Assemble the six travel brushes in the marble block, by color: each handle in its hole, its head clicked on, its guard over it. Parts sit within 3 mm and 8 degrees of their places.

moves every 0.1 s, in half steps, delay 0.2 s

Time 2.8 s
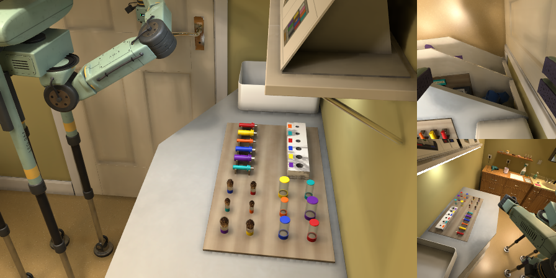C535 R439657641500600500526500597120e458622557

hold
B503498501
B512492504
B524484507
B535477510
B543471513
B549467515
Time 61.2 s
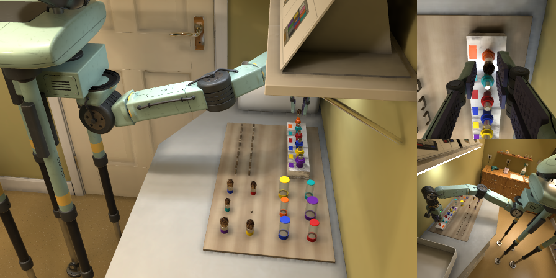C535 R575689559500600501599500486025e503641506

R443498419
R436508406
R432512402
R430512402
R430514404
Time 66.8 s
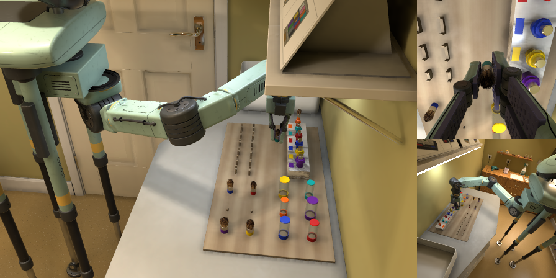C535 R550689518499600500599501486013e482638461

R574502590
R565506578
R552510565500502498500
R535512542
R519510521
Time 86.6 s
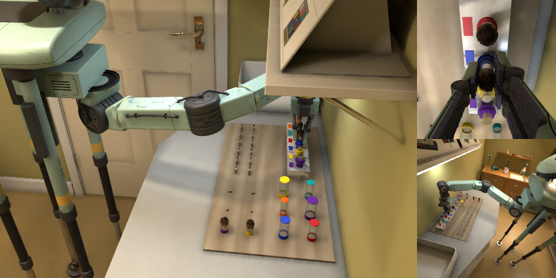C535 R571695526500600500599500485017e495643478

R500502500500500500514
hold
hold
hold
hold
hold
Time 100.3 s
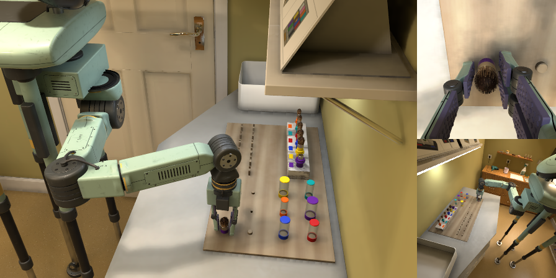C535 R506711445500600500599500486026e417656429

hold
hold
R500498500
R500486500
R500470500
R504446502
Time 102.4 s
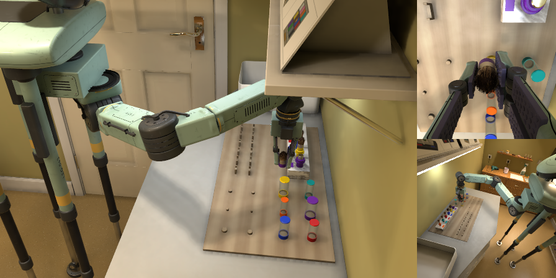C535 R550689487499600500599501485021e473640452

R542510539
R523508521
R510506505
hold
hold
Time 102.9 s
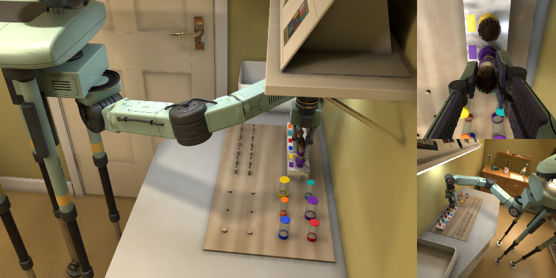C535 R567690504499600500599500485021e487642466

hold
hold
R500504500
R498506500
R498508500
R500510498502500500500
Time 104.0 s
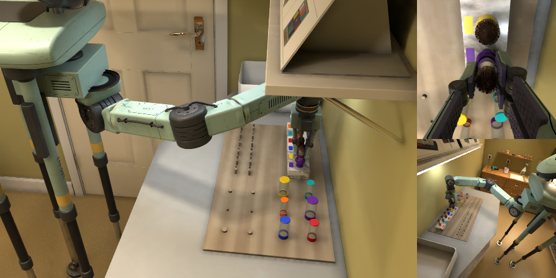C535 R567693504500600501599500485021e486643465

R500518500
R500518500
R500500500
hold
hold
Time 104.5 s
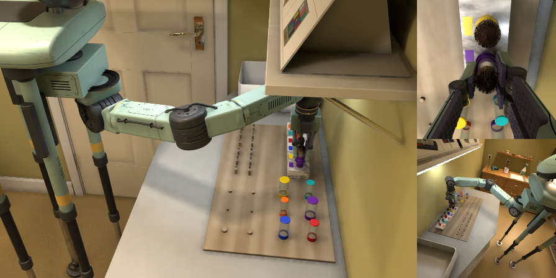C535 R567695504500600501599500485021e486644465

hold
R500502500
hold
R500502500500500500514
hold
hold
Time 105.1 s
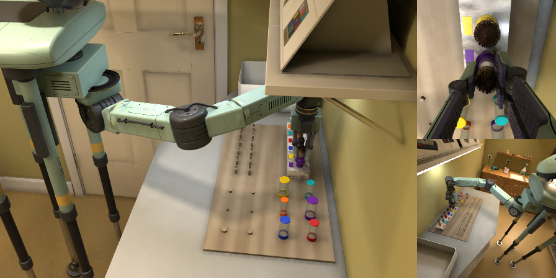C535 R567695504500600501599500485021e486644465

hold
hold
R500490500
R500478500
R498454496
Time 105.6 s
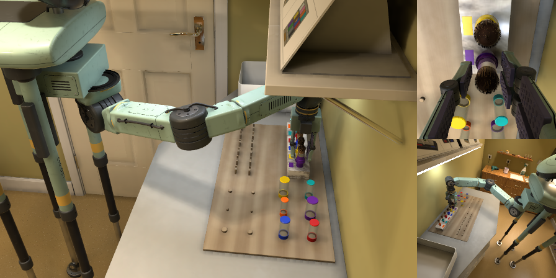C535 R567695504500600501599500485035e486644465

R495432490
R490418475
R481412457
R474430437
R467454422
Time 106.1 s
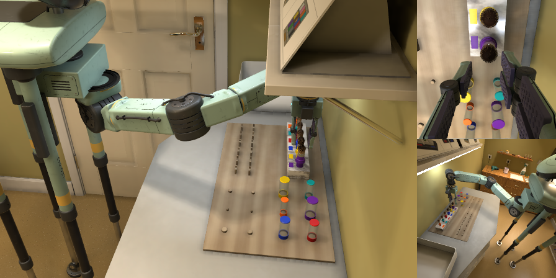C535 R566679500500600501599500485035e485638465

R465496416
R462532410
R462560410
R460572408
R465570416
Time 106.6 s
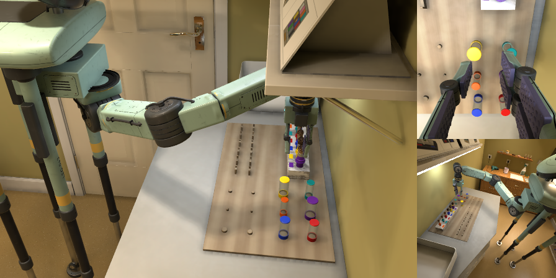C535 R557676479500600501599500485035e474634455

R469568426
R477558447
R486542471498498500500
R495524486
hold
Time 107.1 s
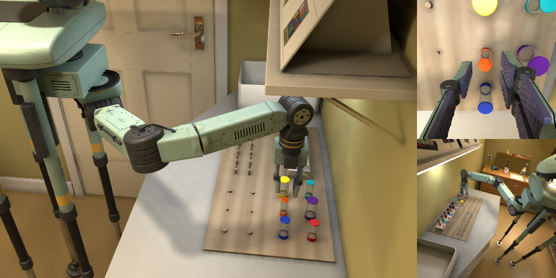C535 R549692461500600501599500485035e462644443

R500502500
hold
hold
R500506500
R500516500
R500530500
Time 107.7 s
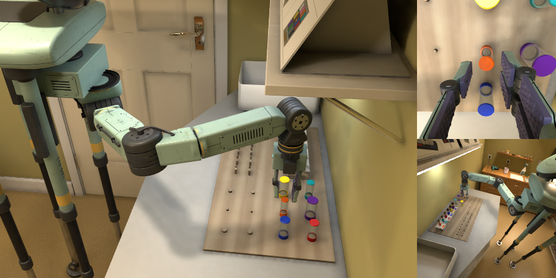C535 R549695459500600500599500486035e461645442

R500540500
R498538500
R500524500500502500475
R500512500
R500504500
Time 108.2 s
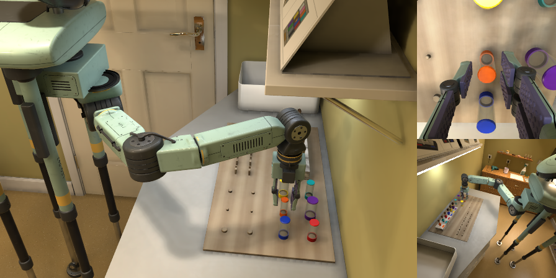C535 R549703459500600500599500486035e460649441

hold
R500500500
hold
hold
hold
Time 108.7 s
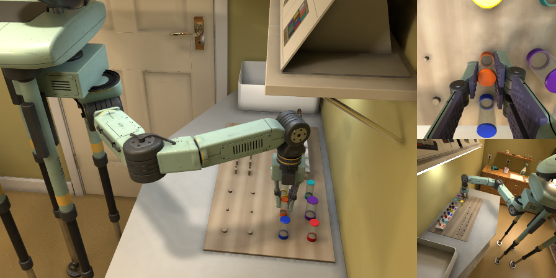C535 R549704459500600500599500485019e460650441

hold
R500492500
R500478500
R500454500
R500430502
R503412510
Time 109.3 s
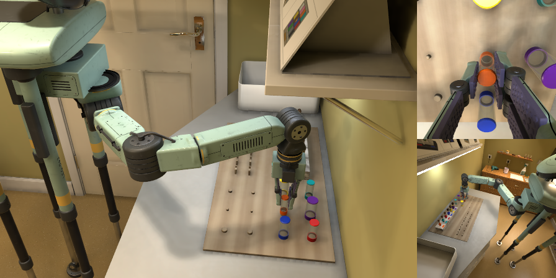C535 R549702459500600500599500485019e460649441

R507406522
R513412545
R518422569
R526450591
R531476606
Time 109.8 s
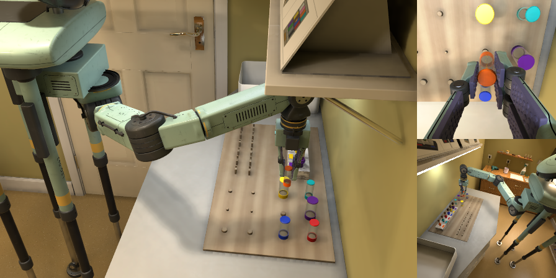C535 R550678466500600500599500485019e463638446

R531494614
R533500618
R533500618
R533500620
R531500618
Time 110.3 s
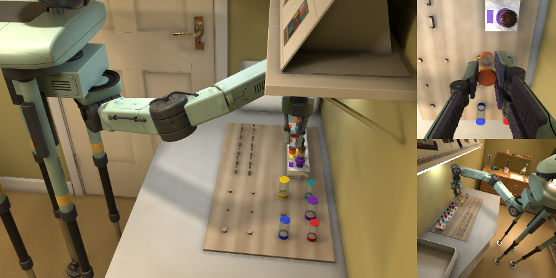C535 R559673495500600500599500485019e477633458

R533500618
R533500620
R533500620
R533500620
R533500618
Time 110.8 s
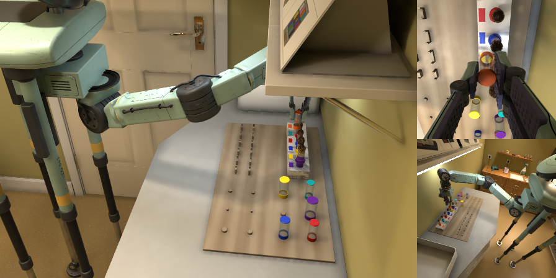C535 R567673527499600500599501485019e491632478

R529504608
R526506597
R520508569
R513510541
R505508516
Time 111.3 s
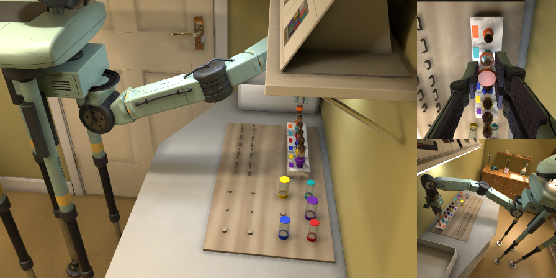C535 R575674556499600500599501485019e501634506

R502502504
hold
R500500500
hold
R500504500
R500508500
R500520500
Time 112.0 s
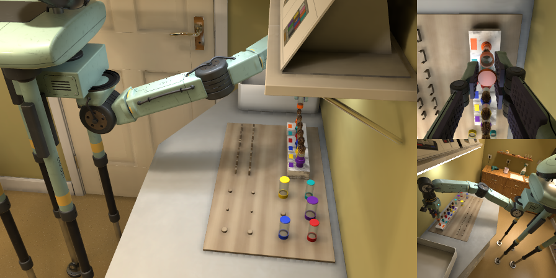C535 R576675559500600500599500485019e502635511

R500532500
R500542500
R500546500
R500542500
R500534500
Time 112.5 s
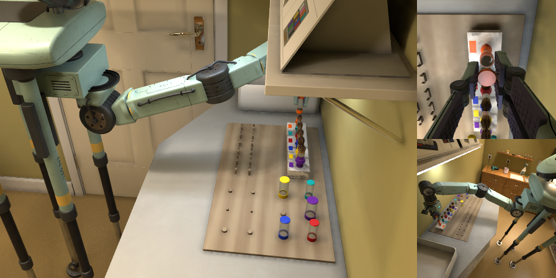C535 R576682559500600500599500485019e503638509

R500524500
R500516500
R500510500
hold
hold
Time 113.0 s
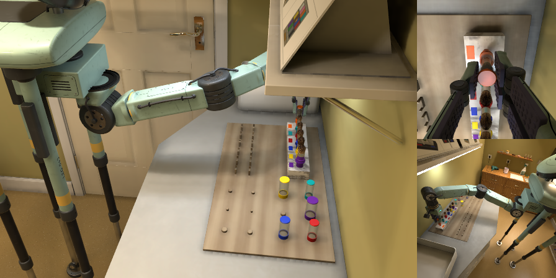C535 R576690559500600500599500485019e503641507

R500502500500500502512
hold
R500500500500500500500
hold
hold
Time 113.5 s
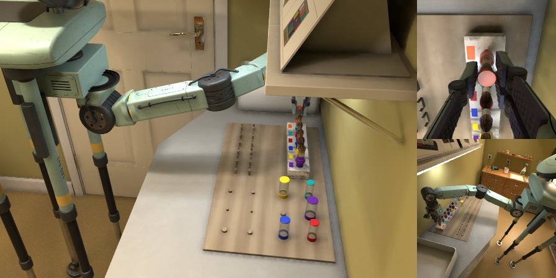C535 R576691559499600500599501485025e504642507

R500492502
R500482502
R500466492
R499454478500500500505
R497458450
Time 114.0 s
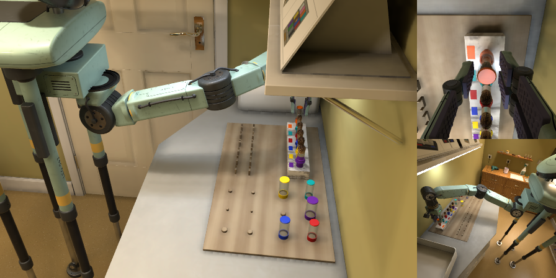C535 R576689559499600500599501485031e503641507

R495474422
R494488396
R491496388
R491500386
R493500384
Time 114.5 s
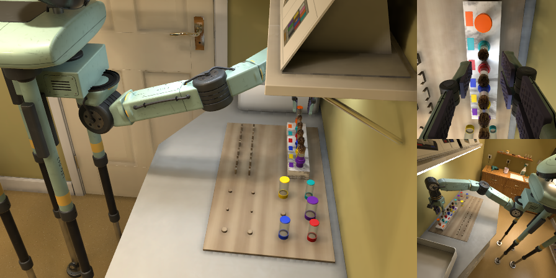C535 R575680544500600500599500485036e500637496

R493500384
R491500384
R491502382
R491506384
R491518386
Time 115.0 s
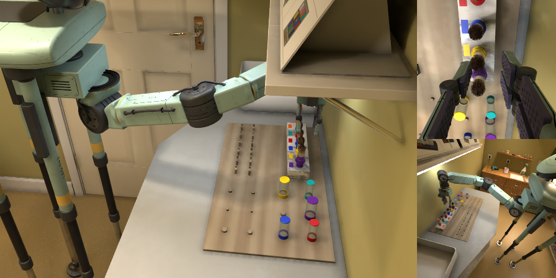C535 R573680513500600500599500485036e492636477

R492532394
R494546402
R495554422
R497550448
R498538472
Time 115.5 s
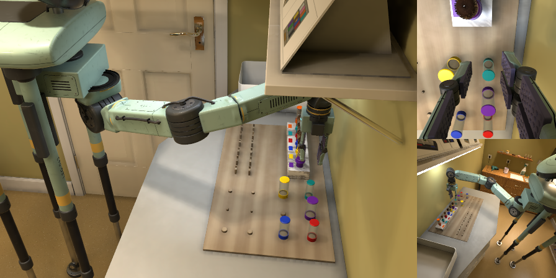C535 R571686484500600500599501485036e484640463

R499520488
hold
R500500500
hold
hold
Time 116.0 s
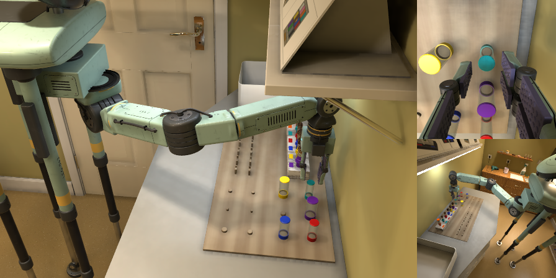C535 R570695476499600500599501485036e482644460

R500506500
R500516500
R500530500
R500540500
R500538500
R500528500500498498477
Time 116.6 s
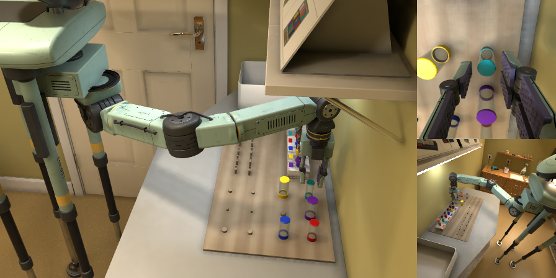C535 R570698476500600500599500485036e482646459

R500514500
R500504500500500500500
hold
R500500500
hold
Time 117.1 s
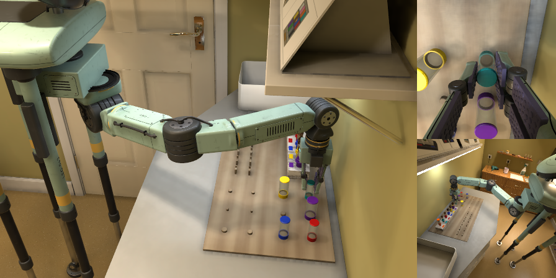C535 R570704476500600500599500486021e482649458

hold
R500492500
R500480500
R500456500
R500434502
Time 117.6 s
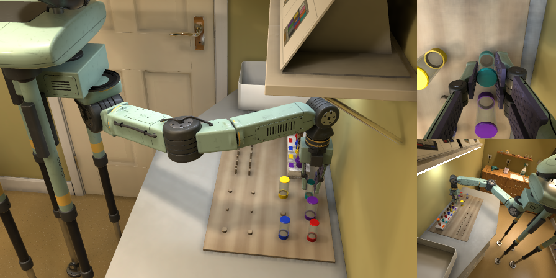C535 R570704476500600500599500486021e482649458

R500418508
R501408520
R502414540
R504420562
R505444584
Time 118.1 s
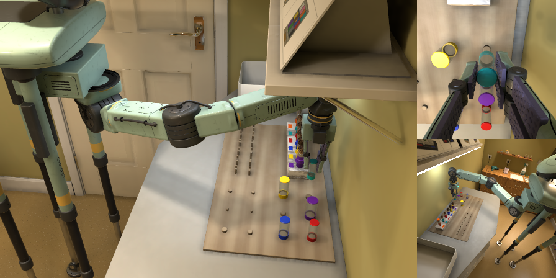C535 R570683479500600500599500486021e483640462

R506468600
R507488614
R507496620
R507500620
R507500620
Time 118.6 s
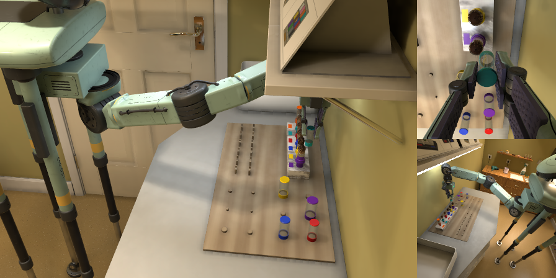C535 R572673504500600500599500486021e488633473

R505500620
R505500618
R507502608
R506506592
R504510568
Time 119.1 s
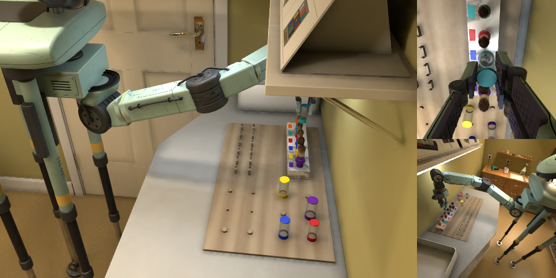C535 R573673536500600500599500486021e497633490

R502510540
R501506518
hold
hold
hold
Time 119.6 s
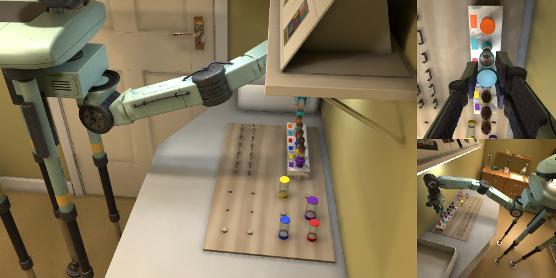C535 R574675549500600500599500486021e500634501

R500506500
R502512500
R502526498502502500500
R500538500
R500546500
R500546500
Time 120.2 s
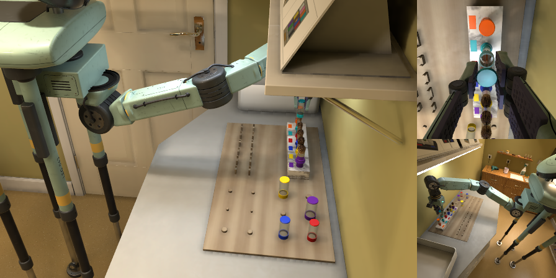C535 R574679548500600501599500485021e500635500

R500540500
R500530500
R500520500
R500512500
R500506500
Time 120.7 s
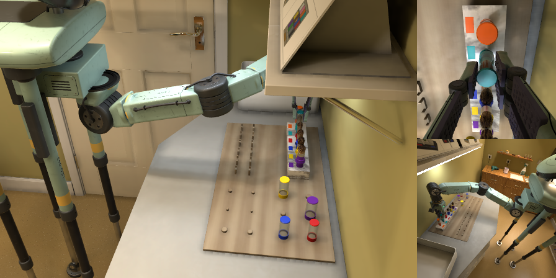C535 R574689549500600501599500485021e501640496

hold
hold
R500502500500500500512
hold
hold
hold
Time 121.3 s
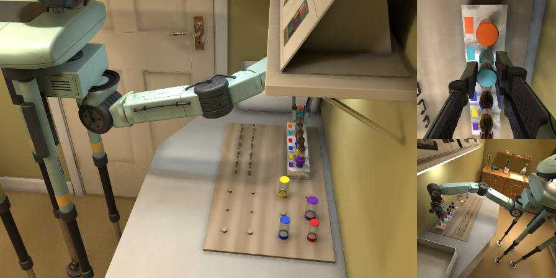C535 R574690548500600501599500485021e501641496

hold
hold
R500492500
R500480500
R500466492
R497456476
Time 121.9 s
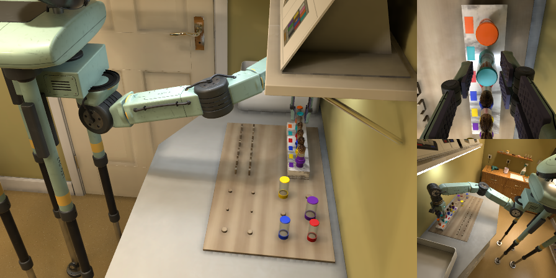C535 R574689548500600501599500485033e501641496

R495458450500500500505
R493472422
R492490400
R491496388
R489498386
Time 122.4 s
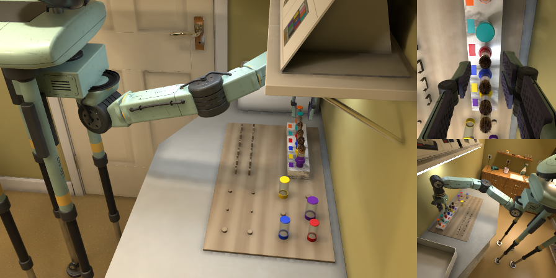C535 R573680536500600501599500485038e498636490

R489500386
R489506380
R489508384
R491512384
R491516382
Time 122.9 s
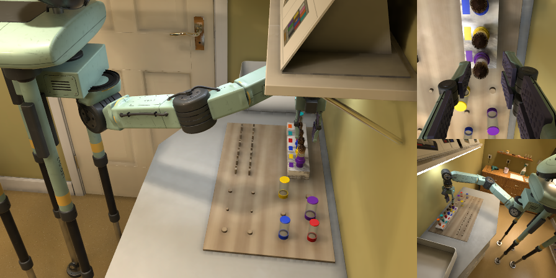C535 R570680508500600501599500485038e489637472

R489518382
R489518382498498500500
R489518382
R489518386
R489520382
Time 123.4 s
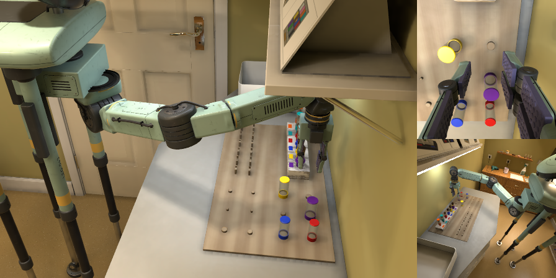C535 R568685474500600501599500486038e480639459

R491520384
R492520394
R490524408
R494528432
R498526462
